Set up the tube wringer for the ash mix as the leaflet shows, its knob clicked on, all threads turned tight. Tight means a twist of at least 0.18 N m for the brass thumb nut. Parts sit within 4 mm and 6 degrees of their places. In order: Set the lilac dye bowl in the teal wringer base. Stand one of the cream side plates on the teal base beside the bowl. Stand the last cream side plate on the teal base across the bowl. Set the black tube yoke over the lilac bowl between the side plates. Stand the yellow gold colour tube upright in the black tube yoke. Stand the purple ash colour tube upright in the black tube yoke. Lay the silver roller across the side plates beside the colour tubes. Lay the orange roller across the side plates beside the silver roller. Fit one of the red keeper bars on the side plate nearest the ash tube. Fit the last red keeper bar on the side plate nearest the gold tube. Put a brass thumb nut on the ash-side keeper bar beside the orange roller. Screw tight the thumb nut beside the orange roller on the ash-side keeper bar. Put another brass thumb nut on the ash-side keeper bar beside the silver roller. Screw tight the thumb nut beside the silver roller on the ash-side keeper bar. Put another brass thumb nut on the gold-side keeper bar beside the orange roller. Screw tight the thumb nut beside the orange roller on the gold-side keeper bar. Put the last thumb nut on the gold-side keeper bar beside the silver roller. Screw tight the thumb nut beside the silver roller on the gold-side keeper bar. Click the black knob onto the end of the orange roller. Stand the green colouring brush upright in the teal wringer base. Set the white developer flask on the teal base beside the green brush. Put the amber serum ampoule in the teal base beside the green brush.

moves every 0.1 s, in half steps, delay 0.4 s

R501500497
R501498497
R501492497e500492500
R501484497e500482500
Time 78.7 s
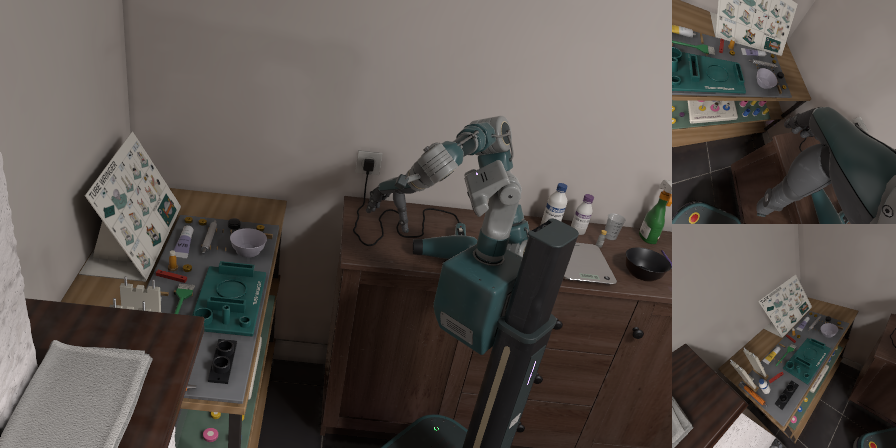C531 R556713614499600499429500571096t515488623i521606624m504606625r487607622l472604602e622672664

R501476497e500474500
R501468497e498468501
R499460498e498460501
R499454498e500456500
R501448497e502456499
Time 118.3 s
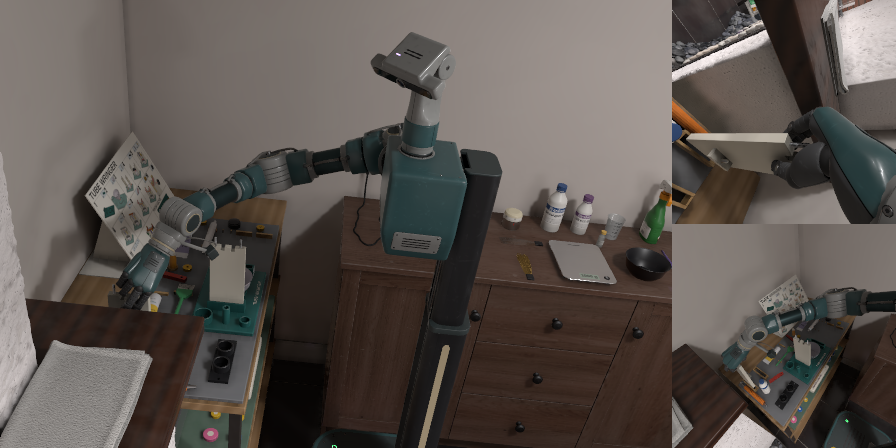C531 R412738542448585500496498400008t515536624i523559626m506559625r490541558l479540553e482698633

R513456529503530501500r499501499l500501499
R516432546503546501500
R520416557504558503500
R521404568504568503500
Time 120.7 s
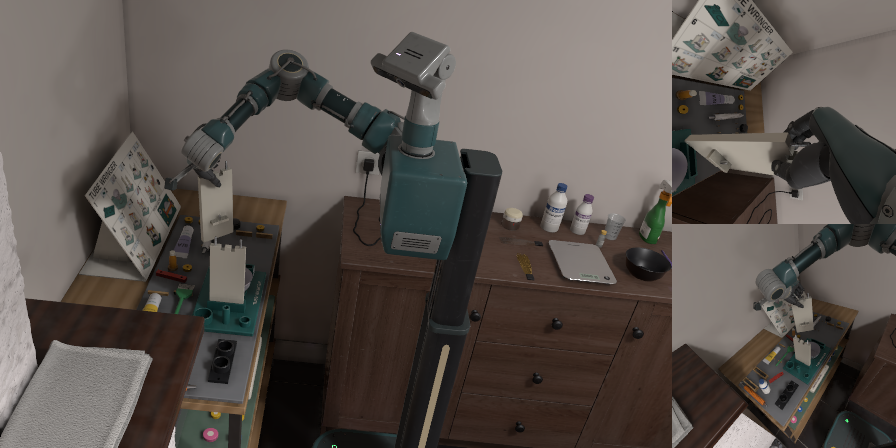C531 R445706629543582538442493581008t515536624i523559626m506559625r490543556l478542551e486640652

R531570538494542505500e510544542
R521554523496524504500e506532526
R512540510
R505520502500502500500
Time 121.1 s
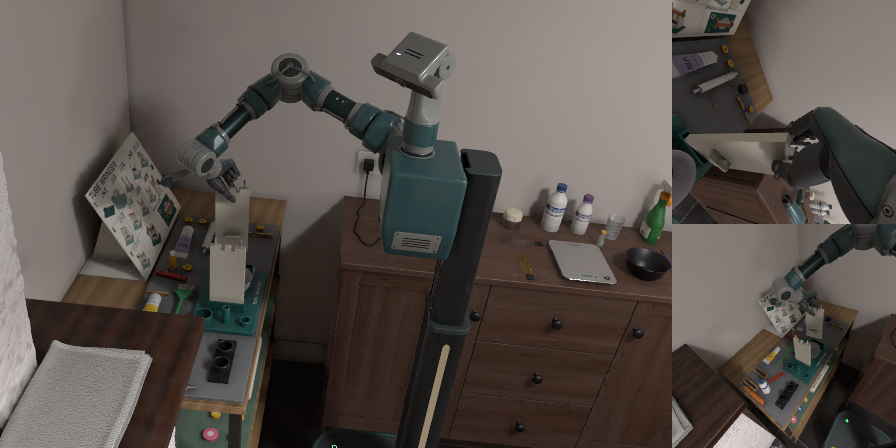C531 R453722641552585513481497598008t515536624i523559626m506559625r490543556l478542551e487645660

R502506499500500500500
hold
hold
R500496500500500500500
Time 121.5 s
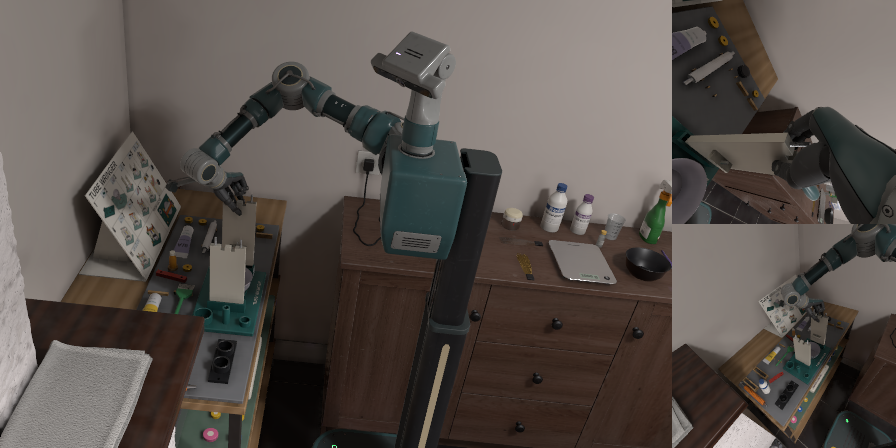C531 R458736647551586499501500600008t515536624i523559626m506559625r490543556l478542551e489652666

R497498499
hold
hold
hold
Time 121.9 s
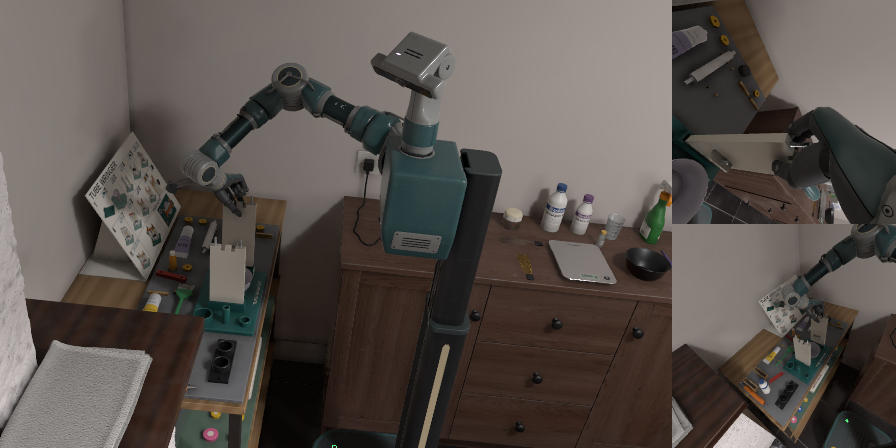C531 R458736647551586499501501600008t515536624i523559626m506559625r490543556l478542551e489653666

hold
hold
R502496499
R501496502500502500500
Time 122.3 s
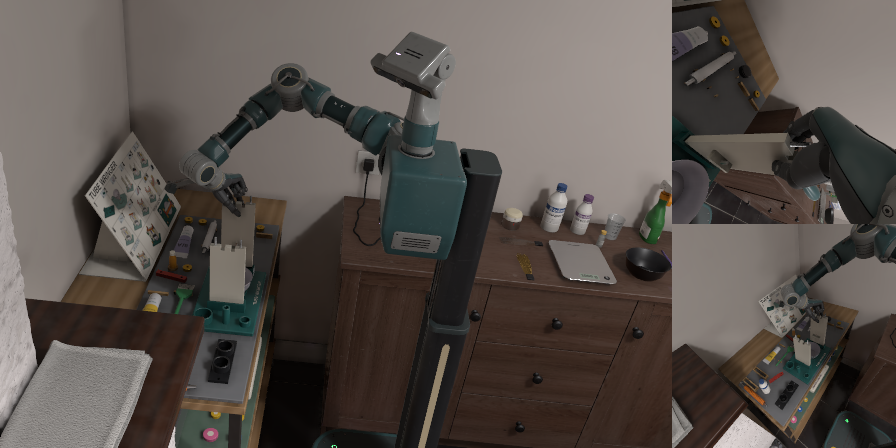C531 R457737647551586499501501600008t515536624i523559626m506559625r490543556l478542551e488653666

R501500502
R502506499
R503508496
R501508497
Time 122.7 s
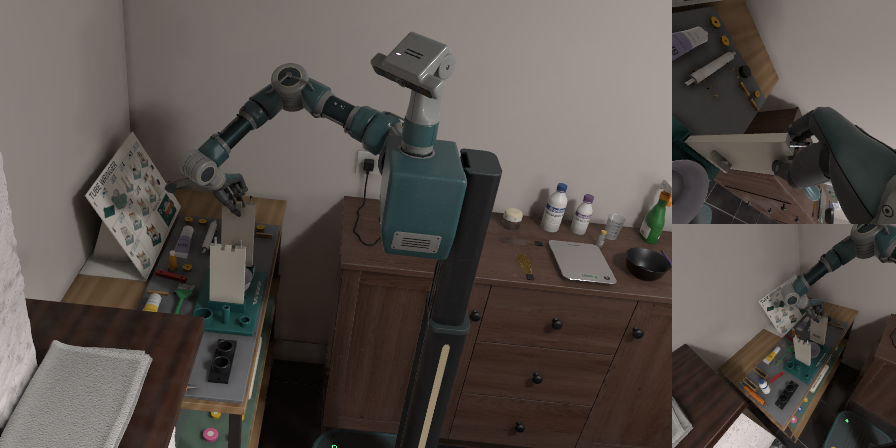C531 R457736647551586499501501600008t515536624i523559626m506559625r490543556l478542551e489653666

R501510497
R502510499
R504510498
R503508496
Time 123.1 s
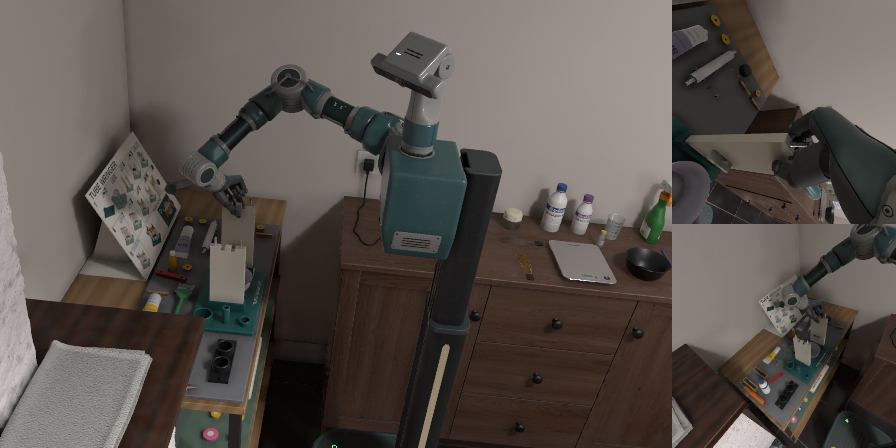C531 R457738647551586498502501600008t515536624i523559626m506559625r490543556l478542551e488654666

R501508497
R501508497
R504510498
R504510498
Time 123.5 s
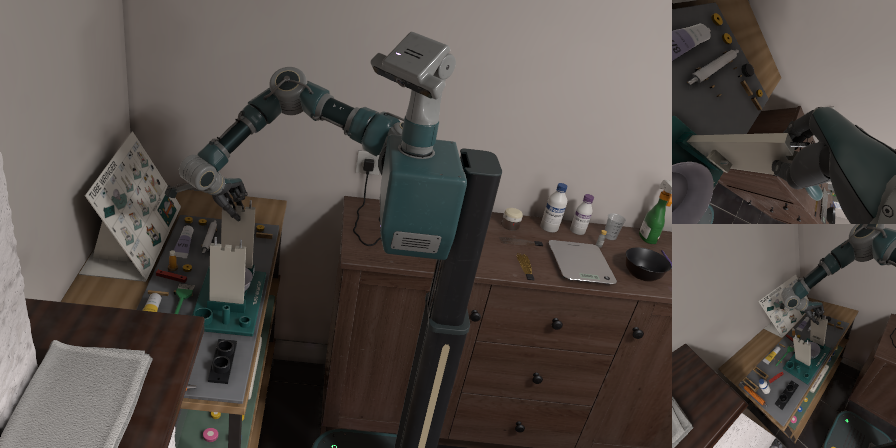C531 R457741647551586498502501600008t515536624i523559626m506559625r490543556l478542551e488655666

R502510499
R501508497
R501506497
hold
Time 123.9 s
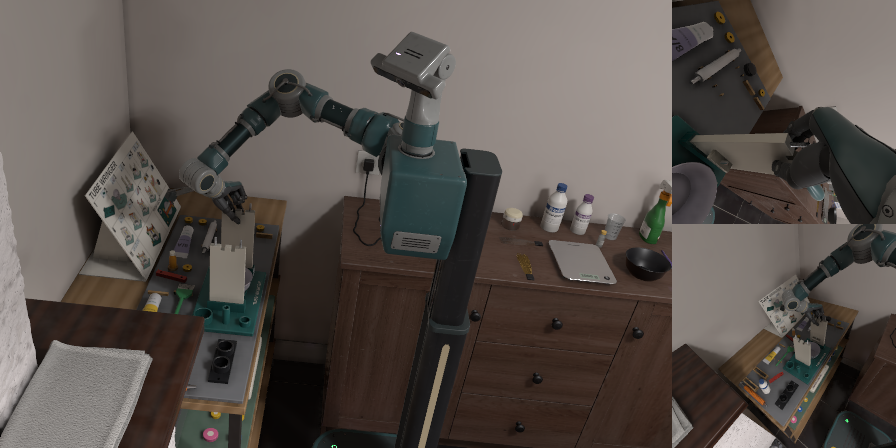C531 R457743647551586498502501600008t515536624i523559626m506559625r490543556l478542551e487657665

hold
R503500496t500516494i499491497m500491496
Rt500506499i500497499m500497499
Rt500499500i500501500m500501500
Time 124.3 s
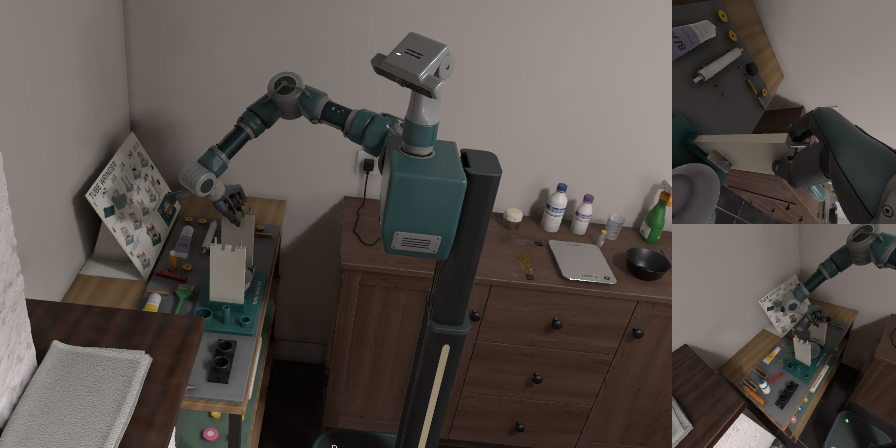C531 R457745647551586498502501600008t514536624i523559626m506559625r490543556l478542551e487658665

Rt500499500i500502500m500502500
Rt500499499i500502500m500502500
Rt500498500i500502500m500502500
Rt500495500i500505500m500505500r500499501l500499501
Rt500490500i500510500m500510500r500500503l500500503
Rt501486500i500514500m500514500r500498506l500499504
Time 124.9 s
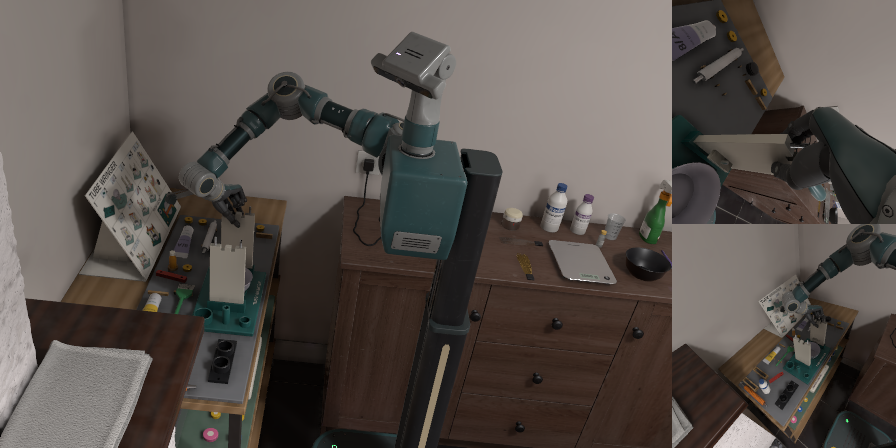C531 R457745647551586498502501600013t514533625i523561626m506561626r490543556l478542551e487658665

Rt501485500i500515500m500515500r500499503l501497504
Rr500497504l501498504
Rr500498503l501499504
Rr500499503
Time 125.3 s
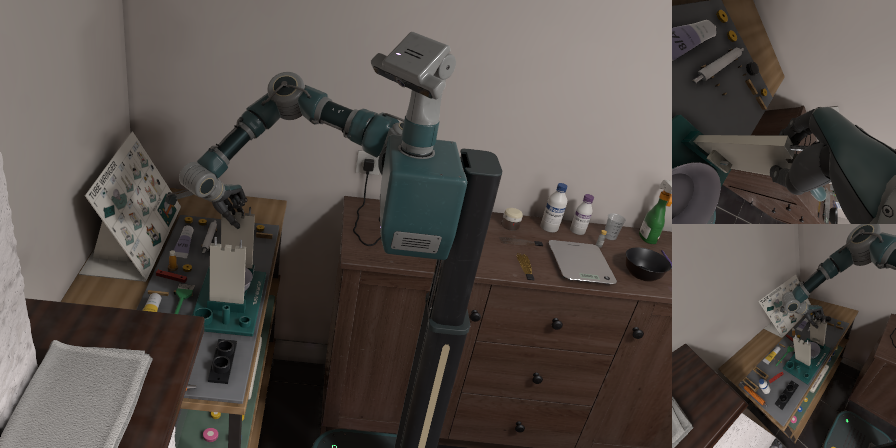C531 R457745647551586498502501600028t514526625i524569626m506569626r490542558l478541553e487658665

hold
R502496499r500501502
R497480499
R492458497
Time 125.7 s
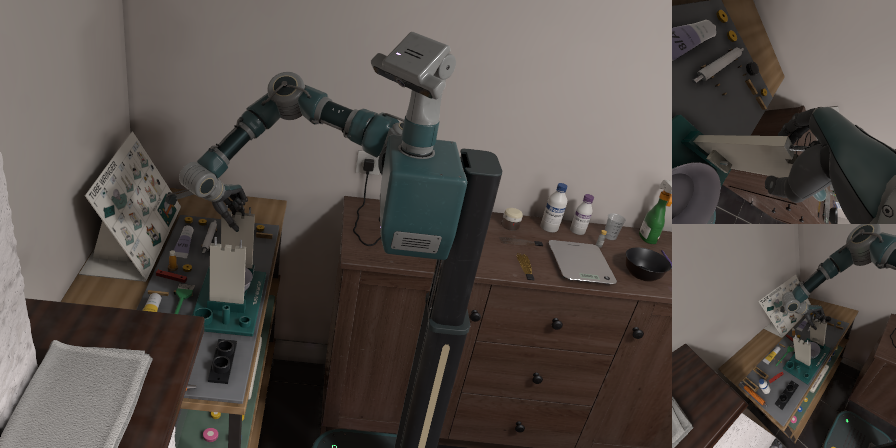C531 R457745647551586498502501600052t515514625i524581626m506581626r490539564l479539558e487658665

R489432496499498503500e507460501
R495414491496496506500
R513412464491480518500
R534424434488464524500
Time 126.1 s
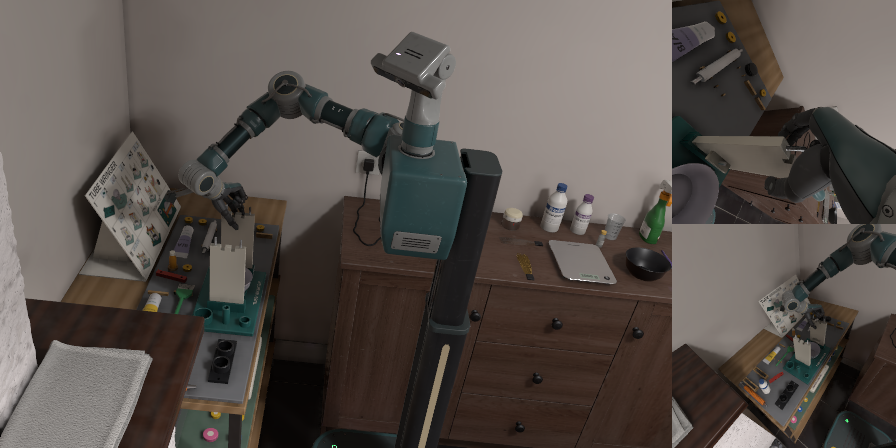C531 R456743647551586498502501600053t515513625i524581626m506581626r490540566l479539559e487658665

R534450402488448524500
R524476383490438521500e492466466
R514494372493432517500e477474446
R512498373492432515500e476484443
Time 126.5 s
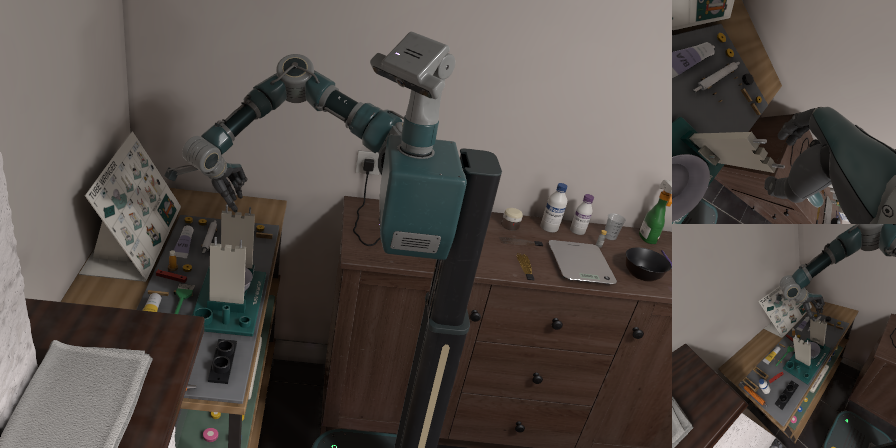C531 R456726643543590499492505600053t515513625i524581626m506581626r490540566l479539559e491647668

R512504373492432515500e474492439
R511512376492434515500e474498435
R507522376491436513500e472506431
R502530376490436512500e473516433
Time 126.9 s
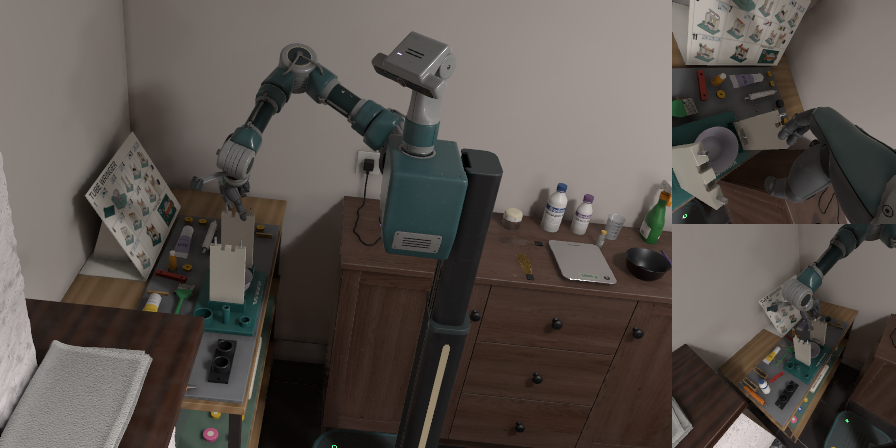C531 R460722622529595508454507588053t515513625i524581626m506581626r490540566l479539559e491639663

R498540380491438509500e469544448
R496548386493440508500e469564453
R495562393490444507500e472576458
R497574401489448505500e476588470
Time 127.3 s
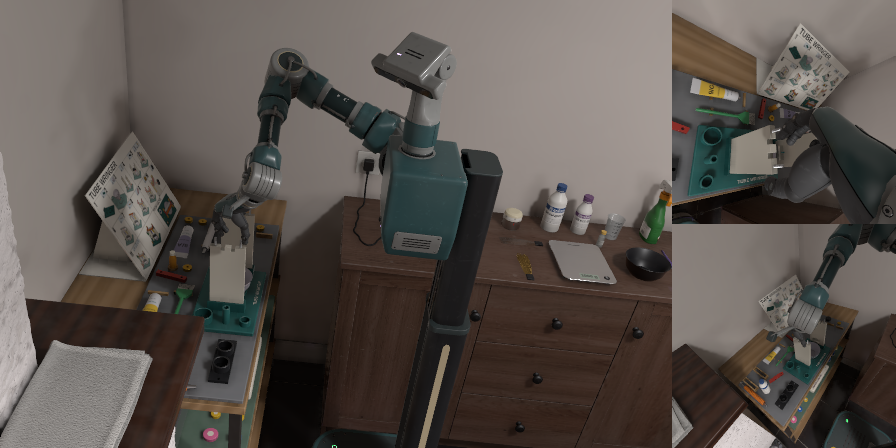C531 R461725593511598514414503551053t515513625i524581626m506581626r490540566l479539559e485638648

R499590418490454503500e481614485
R502604434489460501500e487616493
R506610450490466498500e499622503
R508606462490472498500e508618512
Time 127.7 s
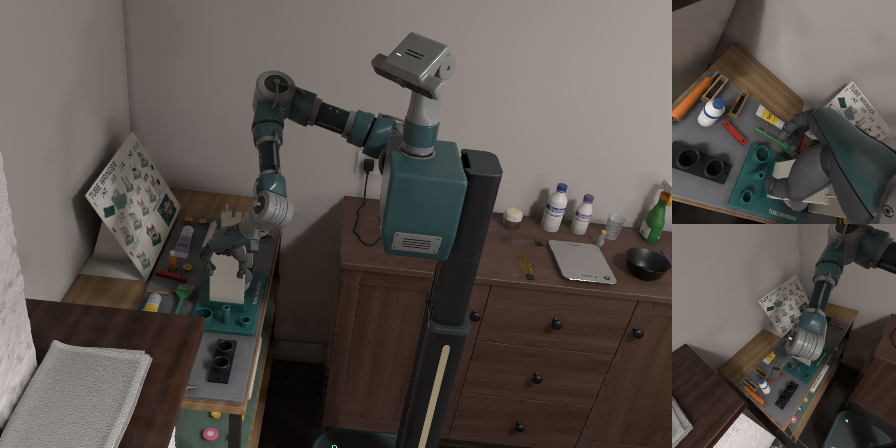C531 R459736570501599511401500511053t515513625i524581626m506581626r490540566l479539559e479649637

R507596474493478499500e514606515
R505580479493482499500
R504562485495486498500
R503546487497490499500e511542504
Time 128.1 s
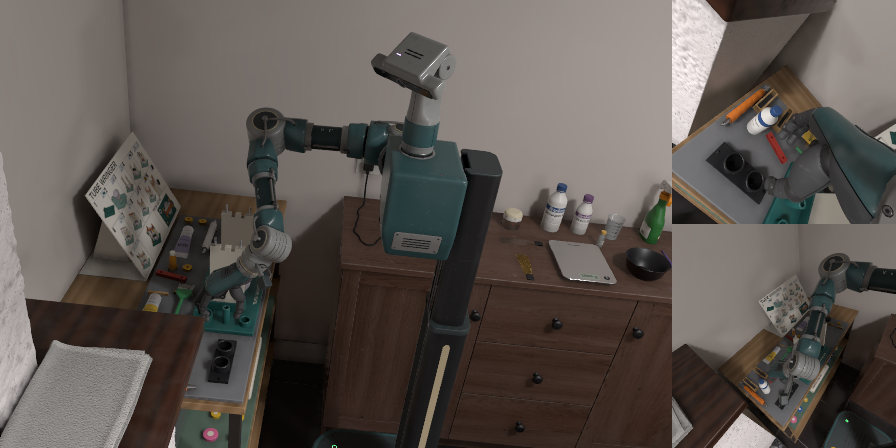C531 R460757556499600504402500482053t515513625i524581626m506581626r490540566l479539559e476671634

R504526494
R502510499
R500500500498500501500
hold
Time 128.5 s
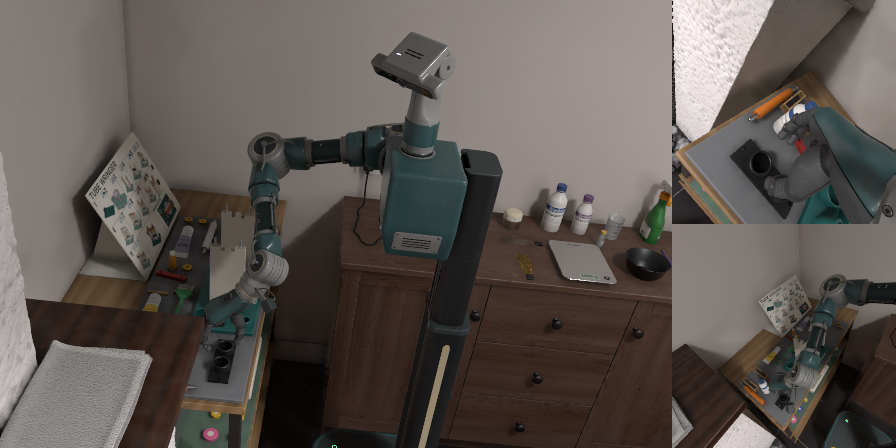C531 R461772552500600500405500470053t515513625i524581626m506581626r490540566l479539559e479688635

hold
R502516499
R500534500
R500546500e514540502
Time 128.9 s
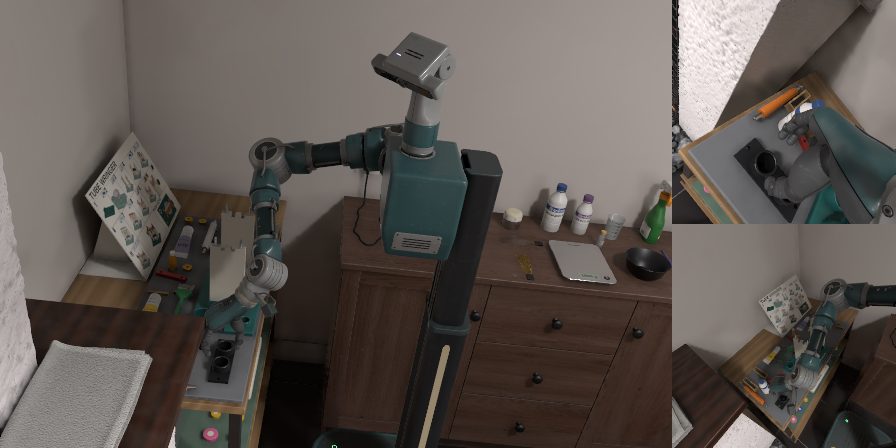C531 R461774551500600499405500469053t515513625i524581626m506581626r490540566l479539559e480692635

R502546499e521552505
R503540501
R502532499
R502518499
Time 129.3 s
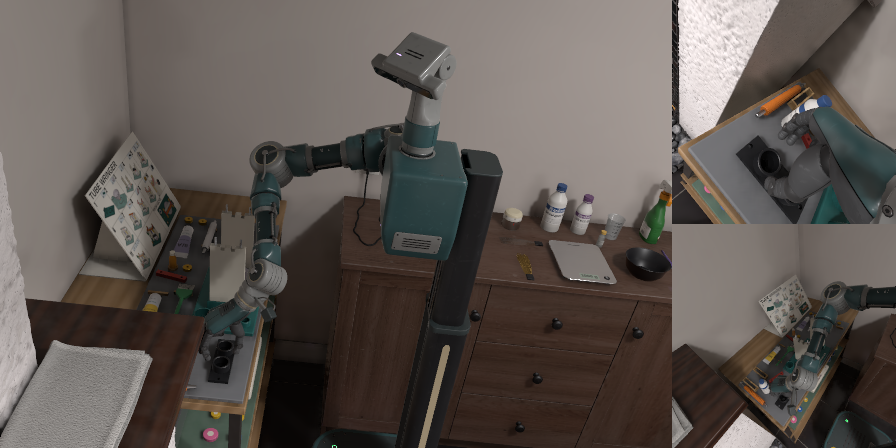C531 R460779551500600499405500469053t515513625i524581626m506581626r490540566l479539559e481694635

hold
hold
hold
Rt500505500i500495500m500495500
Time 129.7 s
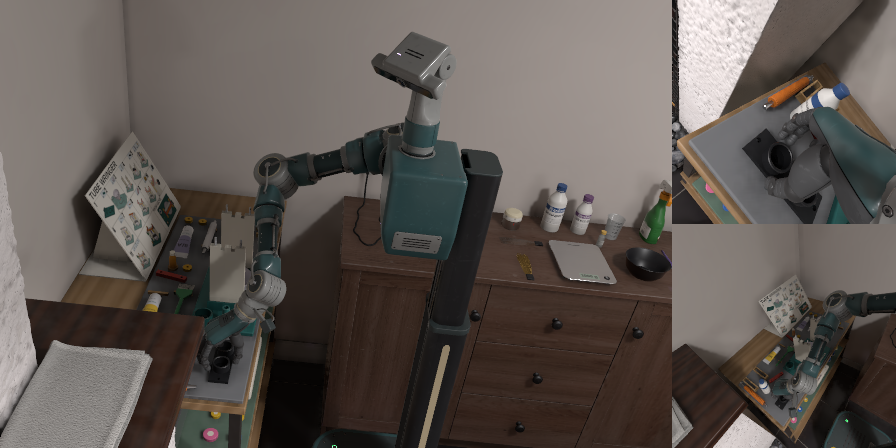C531 R460787551500600499405500469053t515513625i524581626m506581626r490540566l479539559e484703635

hold
Rt500505500i500495500m500495500
Rt500504500i500494500m500495500
Rt500504500i500494500m500495500
Rt500504500i500494500m500495500
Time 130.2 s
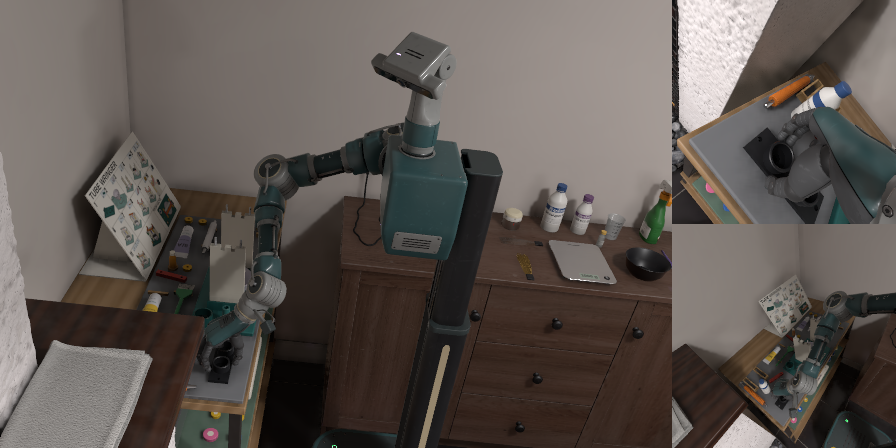C531 R460787552500600499405500469048t515515625i524579626m506579626r490540566l479539559e484703635

Rt500501500i500499500m500494500
Rt500503499i500497499m500498499
Rt500511498i499494498m500496498r500500498l500500499
Rt501515497i499493498m500496498r500500497l501500497
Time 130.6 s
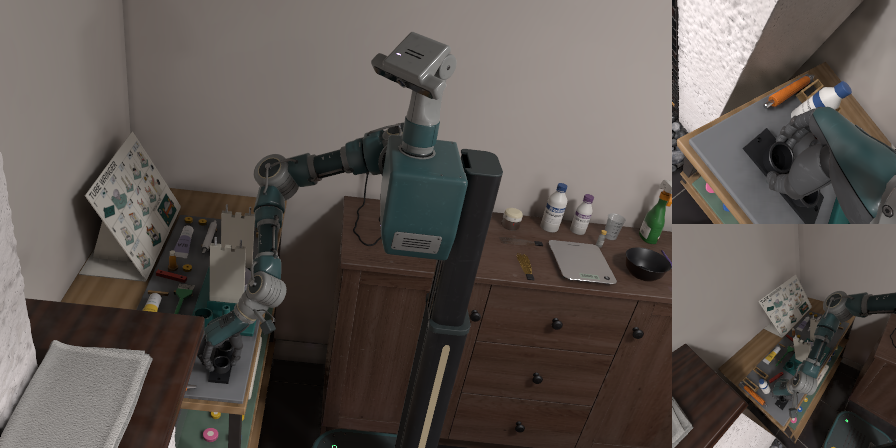C531 R460787552500600499405500469038t515520625i524572626m506573626r490540566l479539559e484703635

R501492497
R501480497m500495498r500500497l501501497
R502468499r500500497
R502462499m500494498l500500498
R501468497t501514497i499493499r500500497l500500498e491478505
R501484497t501516497i499492499m500493498l500500498
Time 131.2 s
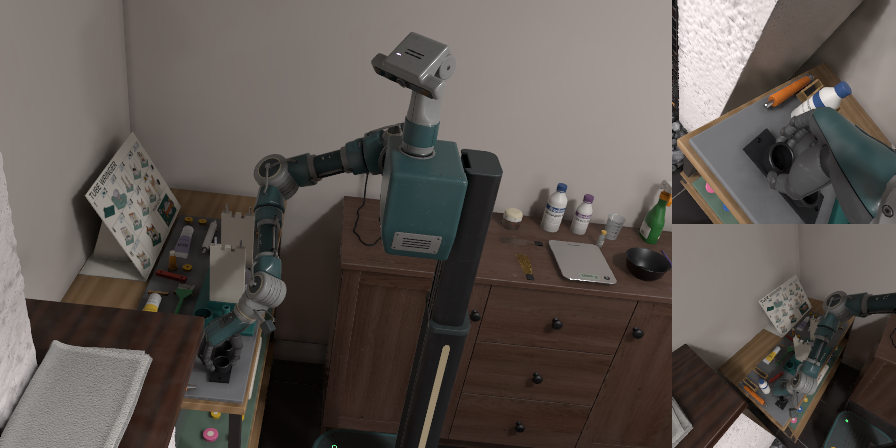C531 R460786552500600499405500469035t515521624i524571625m506571625r490540563l479539557e484703635

Rt501518496i499491498m500492498r500501497l500501498
R502498499l500501498
R502498499t502517496
R502486504r500501499l500501499
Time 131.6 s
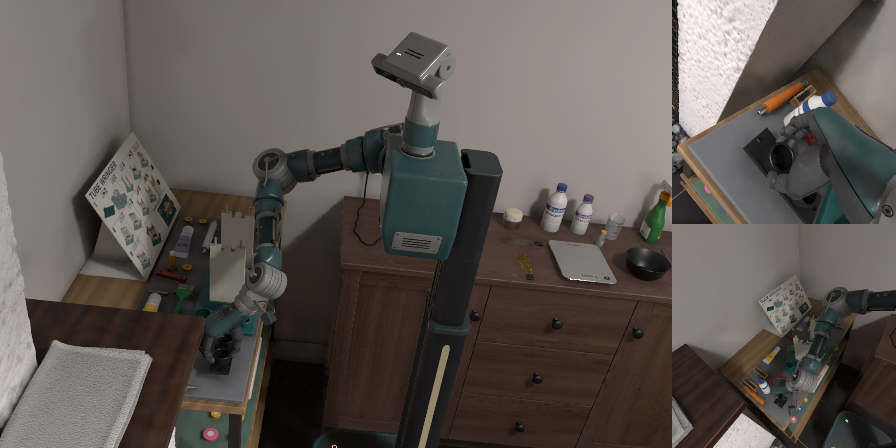C531 R460780551500600499405499469035t515521624i524571625m506571625r490540560l479540554e483699637

R501462511501500502500
R498432519502498504500e489454528
R498408528504496503500r499501499e487434536
R498392532505496502500e489424541
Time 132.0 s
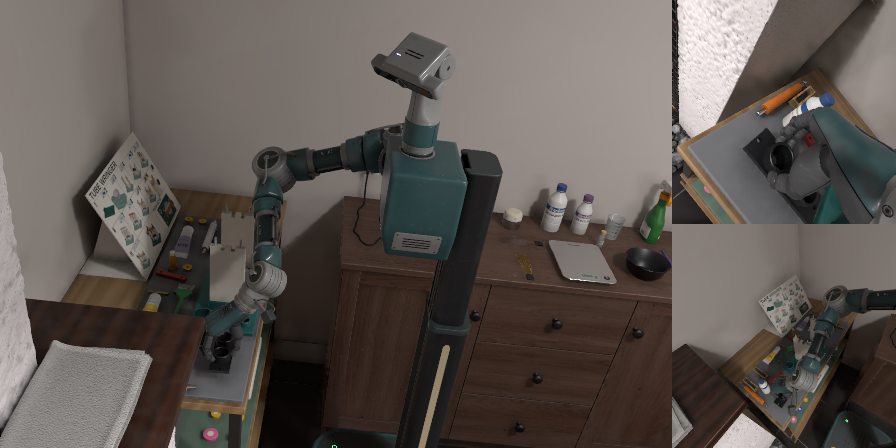C531 R460779552500600499405499469034t515521624i524570625m506571625r490541557l478541552e482699637

R498382537505498502500e494418541
R497380539505498502500e499412547
R497380544505496502500e507412550
R493384553505498502500
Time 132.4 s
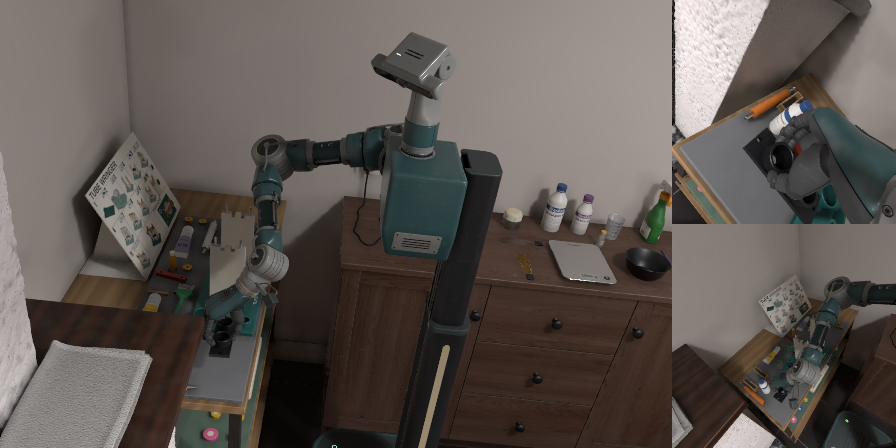C531 R460769555498600499405498468034t515521624i524571625m506571625r490542557l478542551e481690642

R488392564504498500500
R483404578504500496500
R482418592504502494500e554442589
R488444605500502496500e570464603
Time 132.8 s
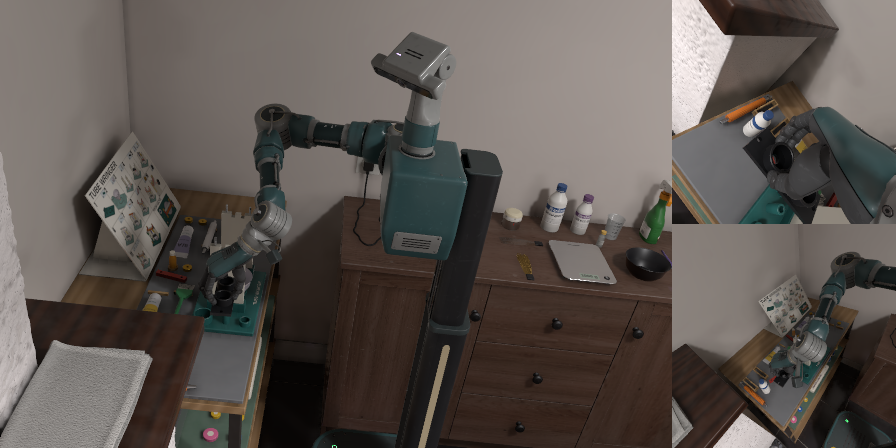C531 R459742564496600503406498465034t515521624i524571625m506571625r490542556l478542551e481673652

R499472617495502498500e590494616
R508500622492502497500e602514612
R510518618493504499500e607522601
R508530601495504498500e595526577
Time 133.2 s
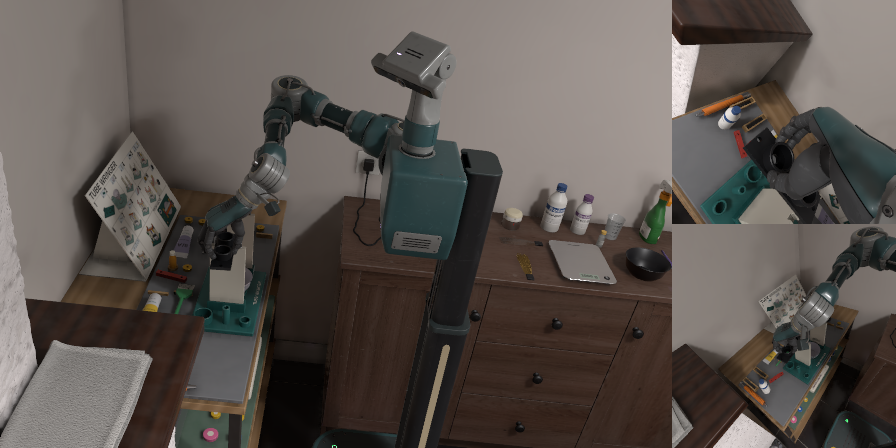C531 R456721581498600505406500465034t515521624i524571625m506571625r490542556l478542551e489659668

R502534580499506498500e572524553
R498538555502506499500e544518529
R498540528502504499500
R500530509502502499500
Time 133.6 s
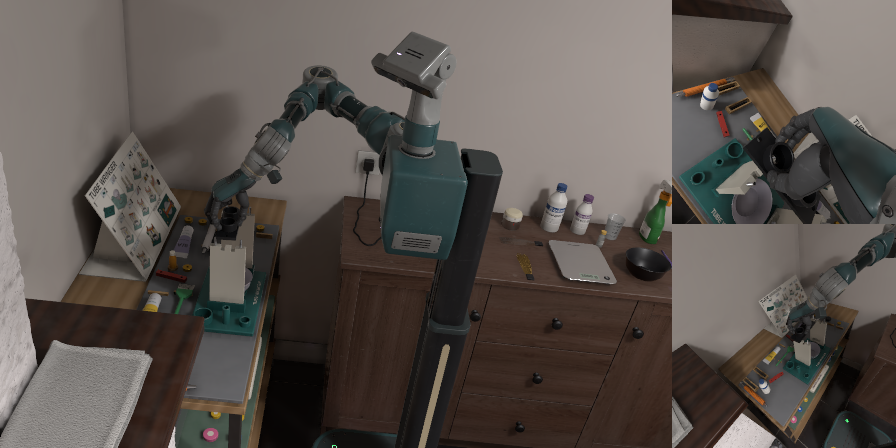C531 R457720606499600500406499467034t515521624i524571625m506571625r490542556l478542551e509660691

R501514502
hold
hold
R503498496
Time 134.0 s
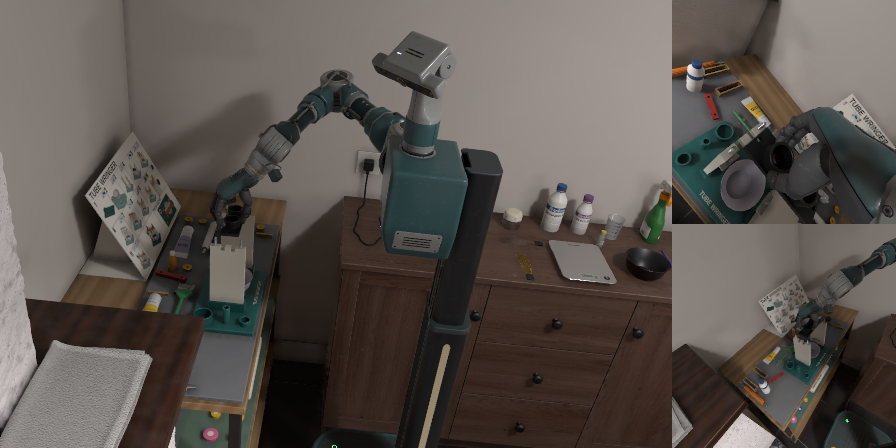C531 R457728619500600499405500470034t515521624i524571625m506571625r490542556l478542551e519664698

hold
hold
R502498495
hold
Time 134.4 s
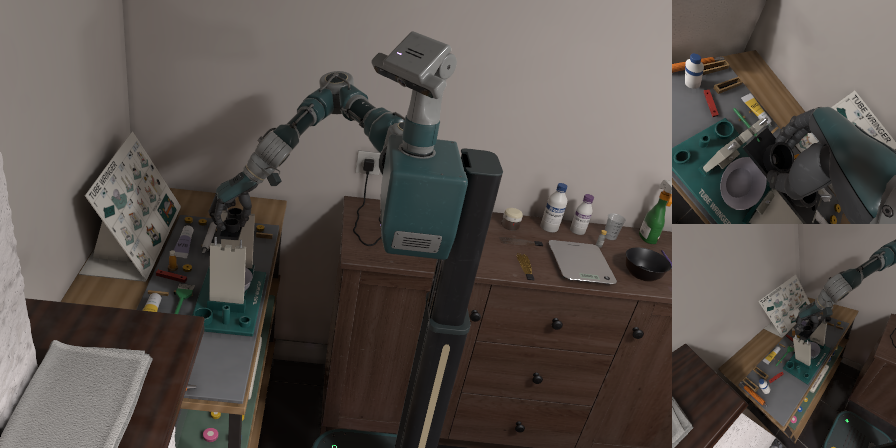C531 R456729619500600500404500470034t515521624i524571625m506571625r490542556l478542551e519665698

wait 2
R503502496
R504506496504498500500
R506508495505498502500
R504510496
R504510498
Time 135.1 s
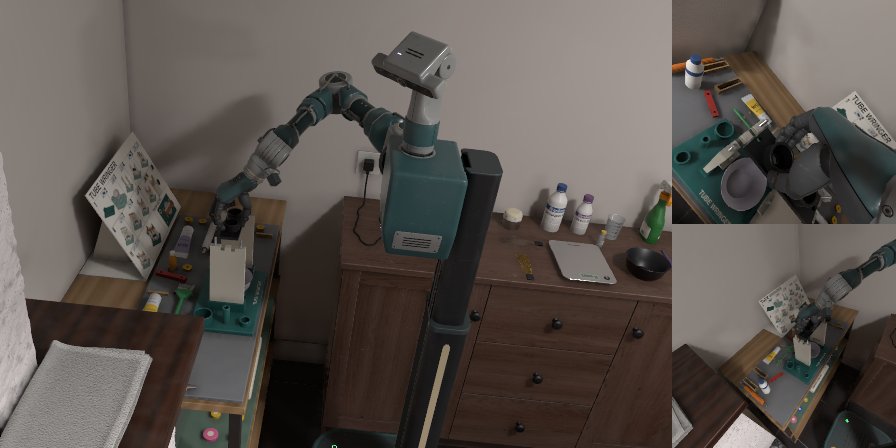C531 R456729619500600500404500470034t515521624i524571625m506571625r490542556l478542551e519665698

R502510499
R502510499
R503510496
hold
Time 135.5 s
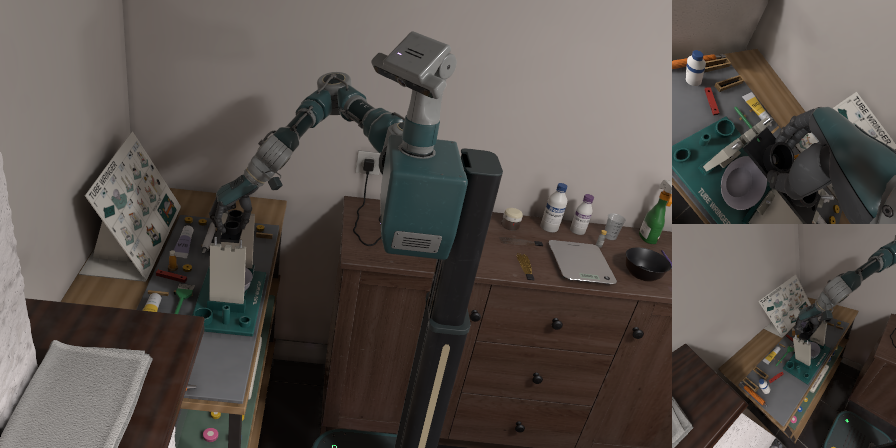C531 R457731618499600502405500470034t515521624i524571625m506571625r490542556l478542551e518666697

hold
R502498499
hold
R502510499
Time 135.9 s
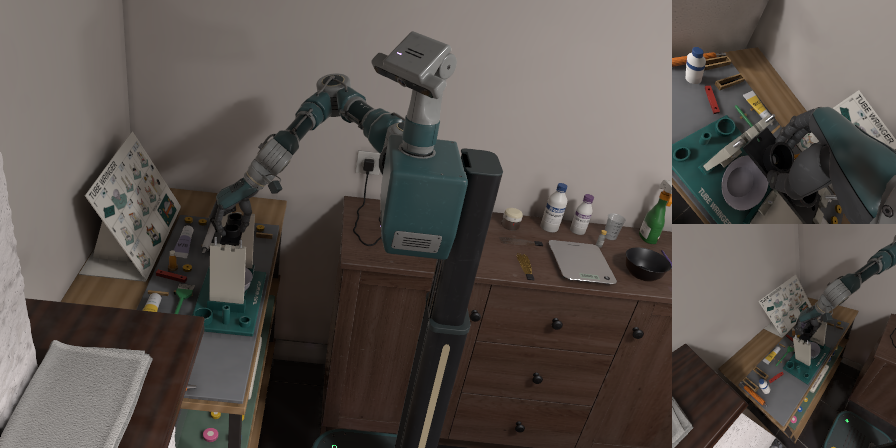C531 R457734619499600502405500470034t515521624i524571625m506571625r490542556l478542551e518667697

R501530497
R501548497
R502556499
R502558499e492524493
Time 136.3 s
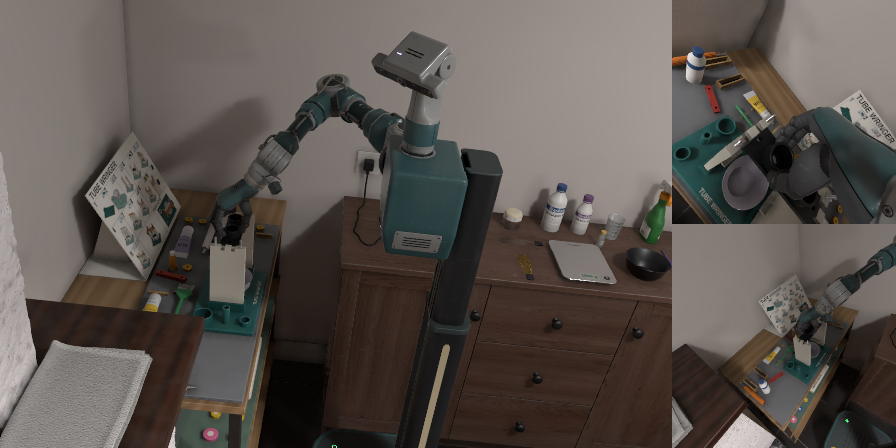C531 R457734619499600502405500470034t515521624i524571625m506571625r490542556l478542551e518667697

R503558496e489520492
R501558497e492526493
R502556499e493530490
R502550499
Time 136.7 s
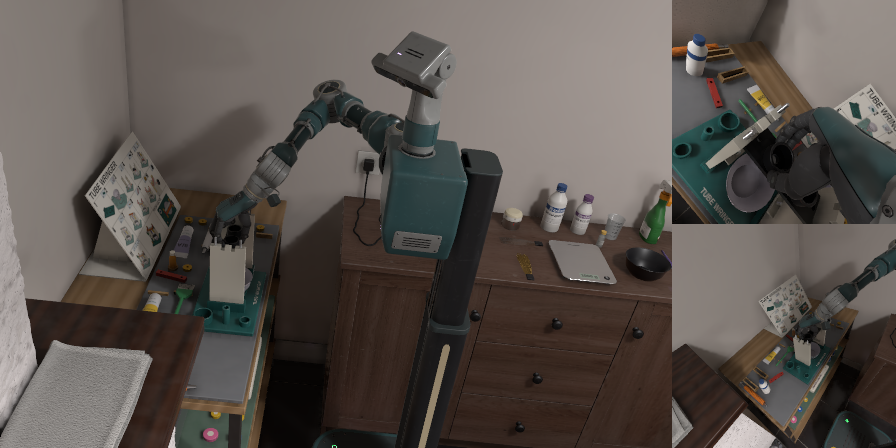C531 R457744619500600502405500470034t515521624i524571625m506571625r490542556l478542551e517671696

R504540498
R504524498
hold
R501500497
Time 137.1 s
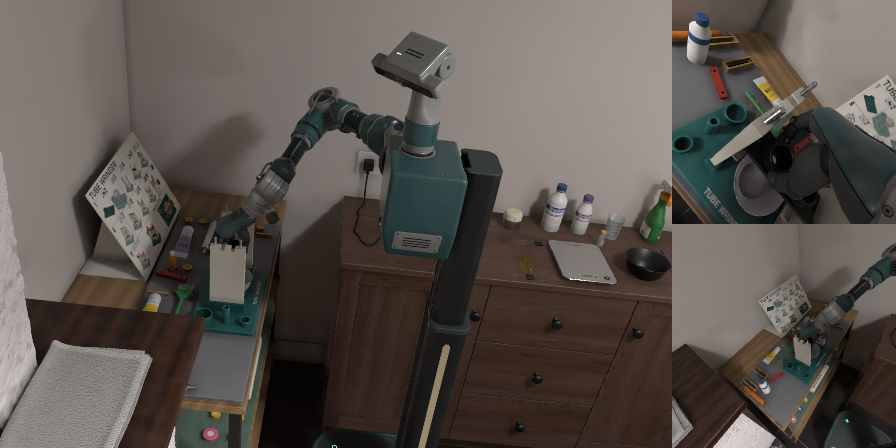C531 R456756619500600502405500470034t515521624i524571625m506571625r490542556l478542551e514676695

hold
hold
R502500499
R502502499
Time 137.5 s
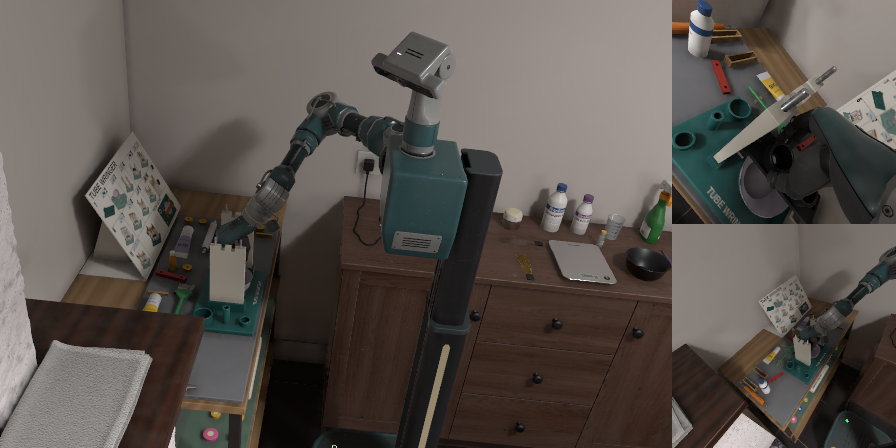C531 R457761619500600502405500470034t515521624i524571625m506571625r490542556l478542551e514680694

R502506499
R501508497
R501510497
R501510497
R504510498
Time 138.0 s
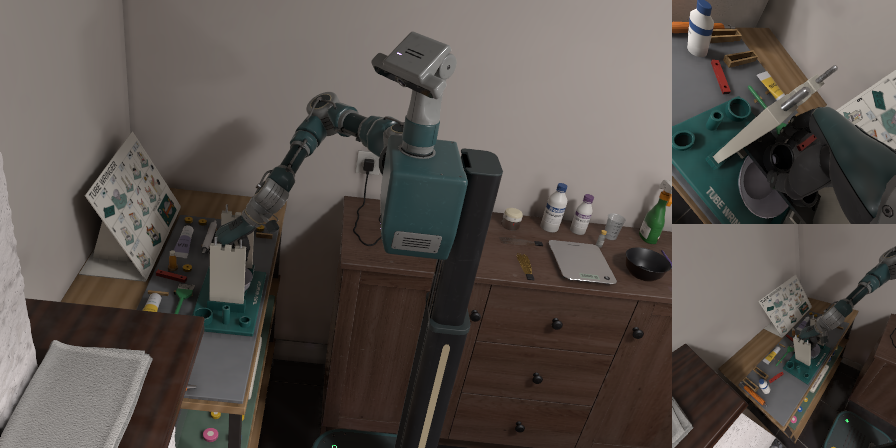C531 R456762619500600502405500470034t515521624i524571625m506571625r490542556l478542551e514680694

R504510498
R502510499
R501510497
R501510497
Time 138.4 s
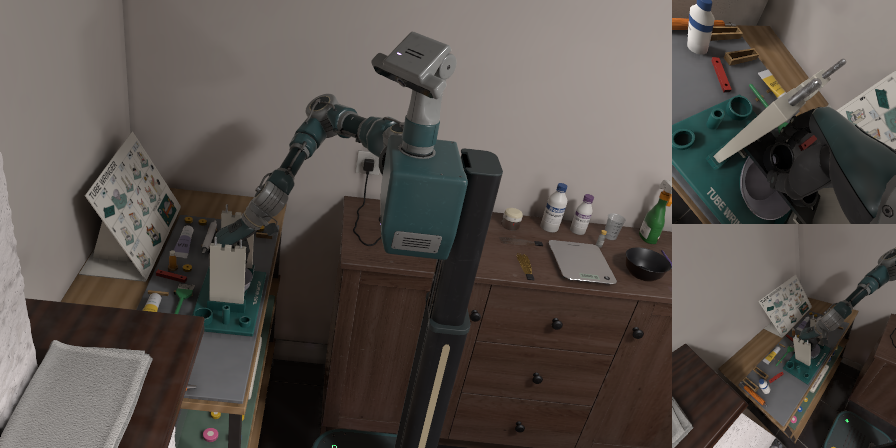C531 R456764619500600502405500470034t515521624i524571625m506571625r490542556l478542551e513681693

hold
hold
Rt501515497i499493499m500493498r500501500
Rt500506499i500497500m500497499
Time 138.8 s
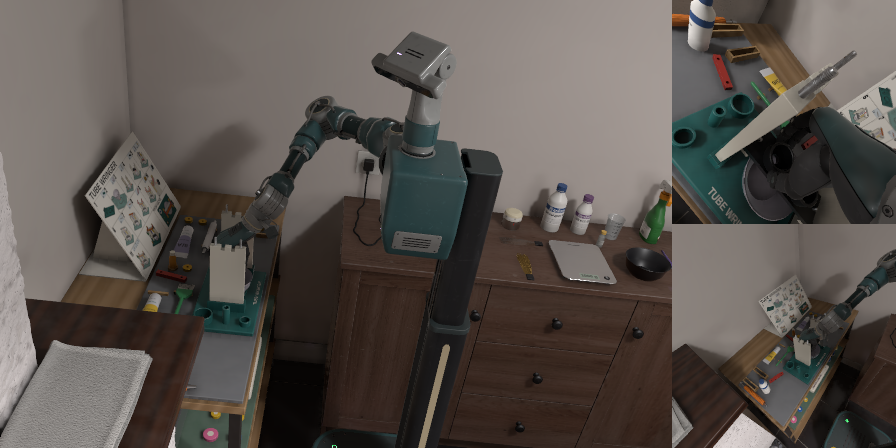C531 R456766619500600502405500470034t516521624i524571625m506571625r490542556l478542551e513683693

Rt500499500i500501500m500501500r500499500
Rt500499500m500501500r500499500
Rt500499500i500502500m500502500
Rt500498500i500502500m500502500
Rt500496500i500505500m500505500
Rt500495500i500506500m500506500r500498503l500498504
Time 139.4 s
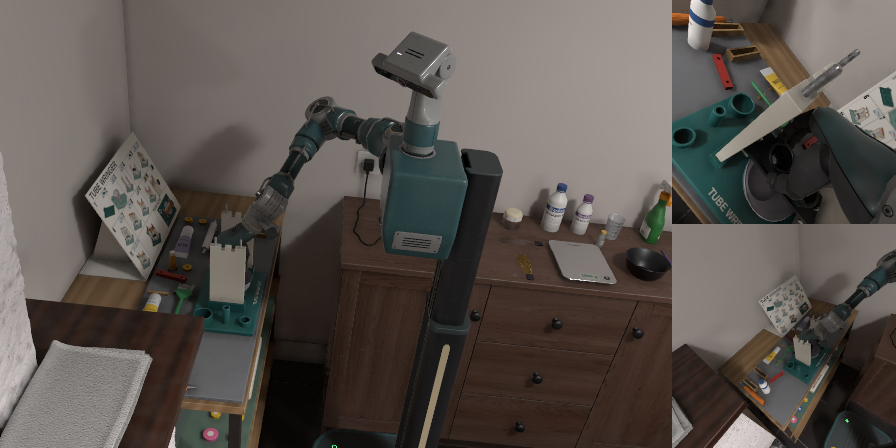C531 R456767619499600502405500470038t515519624i524572625m506572625r490542556l478542551e513683693

Rt500497500r500499506l500499503
Rl501498506
R504498498r500500503l501499504
R504486498r500500502l501499504
R502472499r500500502
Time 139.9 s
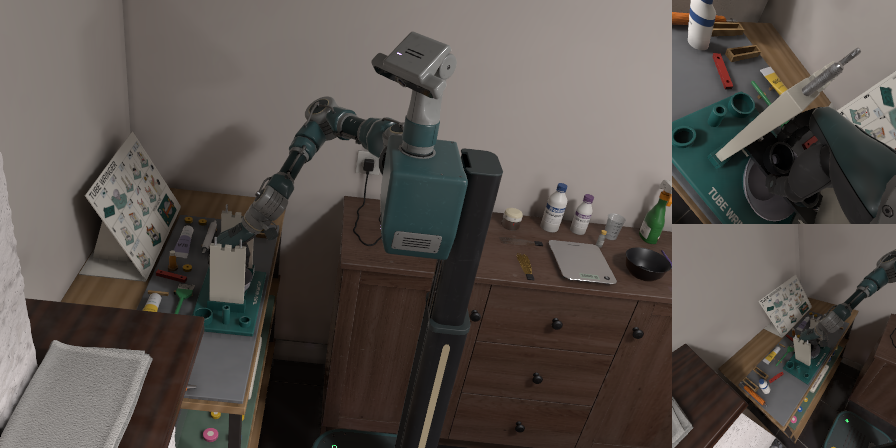C531 R456767619500600502405500470048t515515624i524578625m506578625r490540558l478540553e513683693

R501452497r500500502
R501440497r500500502l500500501e505462511
R503436496r500500502
R502440499
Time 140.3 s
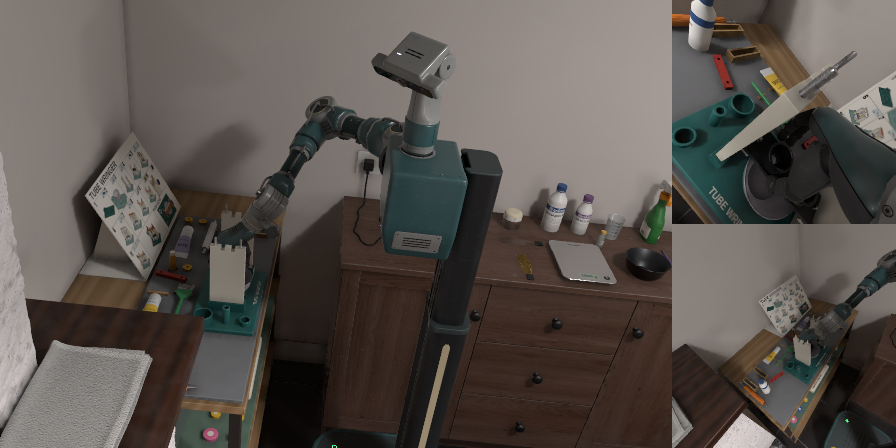C531 R456765619499600502405500470049t515514624i524579625m506579625r490540563l479539558e513683693

R502452499
R501462497
R501478497
hold
